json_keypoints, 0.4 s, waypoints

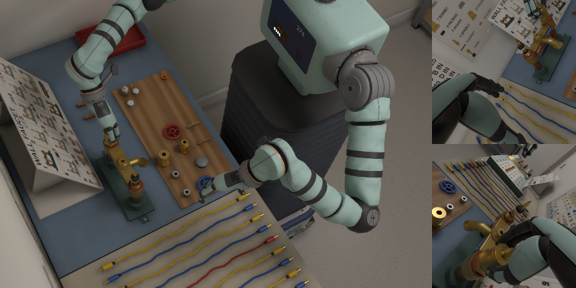R 564 -67 175, 0 0 -100, 2 100 0, 28, tips 13 19 104, 20 59 105, 5 59 105. L 411 254 245, 0 0 -100, -94 34 0, 81, tips 13 10 103, 18 -89 104, 3 -90 105. Base. Camera 813 694 1458, -32 -40 -86, -86 50 9
{"right": {"points": [563.7, -67.2, 295.3, 563.6, -90.9, 175.2, 564.7, -43.3, 175.3], "thumb": [12.6, 18.5, 104.3], "index": [20.4, 58.7, 105.5], "middle": [5.5, 58.9, 105.4]}, "left": {"points": [410.9, 253.3, 364.7, 363.4, 270.6, 244.9, 458.0, 236.4, 244.6], "thumb": [12.7, 10.3, 103.3], "index": [17.8, -89.0, 104.3], "middle": [3.4, -89.5, 105.2]}, "base": [0.0, 0.0, 0.000]}

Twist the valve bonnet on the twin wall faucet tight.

{"right": {"points": [563.8, -66.4, 295.8, 558.7, -80.0, 175.8, 568.0, -53.1, 175.7], "thumb": [16.8, 55.4, 88.0], "index": [17.8, 39.3, 98.8], "middle": [4.5, 41.1, 97.6]}, "left": {"points": [410.5, 253.9, 364.7, 363.0, 271.1, 244.8, 457.6, 236.9, 244.6]}, "base": [-0.1, 0.0, 0.000]}
